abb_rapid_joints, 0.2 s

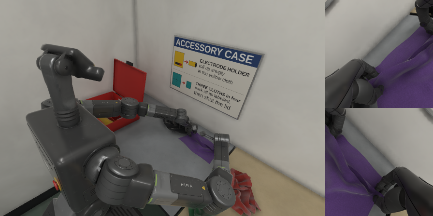R joints 64 43 -64 71 57 -52 20, 638 -307 821, 0 0 -100, 99 14 0, 1, tips 15 41 123, 21 56 125, 4 57 125, -13 51 122, -27 53 109. L joints 80 -14 -93 31 58 -49 44, 652 -114 821, 0 0 -100, -97 24 0, 0, tips 15 -45 121, 21 -60 125, 4 -58 124, -12 -55 121, -28 -58 110. Torso joints 274. Base. Camera -92 -469 1559, 64 54 -55, 67 -74 5
T_ROB_R: MoveAbsJ [63.7,43.4,-64.0,71.0,56.8,-51.8,19.6], vmax, fine, tool0;
T_ROB_R: g_MoveTo 1.2;
T_ROB_R: Set_thumb [15.1,40.6,123.0];
T_ROB_R: Set_index [21.0,56.3,125.3];
T_ROB_R: Set_middle [4.3,57.4,125.2];
T_ROB_R: Set_ring [-12.6,51.3,121.8];
T_ROB_R: Set_little [-27.5,53.3,109.4];
T_ROB_L: MoveAbsJ [79.7,-13.6,-93.2,31.4,57.9,-48.9,43.7], vmax, fine, tool0;
T_ROB_L: g_MoveTo 0.0;
T_ROB_L: Set_thumb [15.4,-45.5,121.3];
T_ROB_L: Set_index [20.6,-59.9,124.7];
T_ROB_L: Set_middle [4.3,-57.6,123.9];
T_ROB_L: Set_ring [-12.1,-55.0,121.1];
T_ROB_L: Set_little [-27.5,-57.6,109.6];
Set_torso [274.5];
Set_base [0.0,0.0,0.0];

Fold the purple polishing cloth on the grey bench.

T_ROB_R: MoveAbsJ [64.7,44.9,-63.4,73.9,57.4,-54.6,20.3], vmax, fine, tool0;
T_ROB_R: g_MoveTo 0.0;
T_ROB_R: Set_thumb [17.1,55.8,117.0];
T_ROB_R: Set_index [19.8,45.4,121.2];
T_ROB_R: Set_middle [4.5,52.2,122.9];
T_ROB_R: Set_ring [-12.6,50.3,121.8];
T_ROB_R: Set_little [-27.5,52.3,109.4];
T_ROB_L: MoveAbsJ [81.6,-11.1,-92.9,37.4,57.2,-52.2,46.3], vmax, fine, tool0;
T_ROB_L: Set_thumb [16.7,-54.7,117.2];
T_ROB_L: Set_index [20.1,-50.7,121.4];
T_ROB_L: Set_middle [4.4,-55.6,122.9];
T_ROB_L: Set_ring [-12.1,-55.5,121.1];
T_ROB_L: Set_little [-27.5,-56.8,109.6];
